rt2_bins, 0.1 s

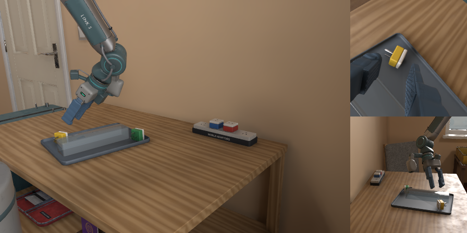R 479 24 883, -2 67 -74, 99 13 9, 39. Base. Camera -248 -686 1152, 87 41 -28, 43 -90 -2

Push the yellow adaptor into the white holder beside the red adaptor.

0 126 129 122 130 131 123 145 128 128 128
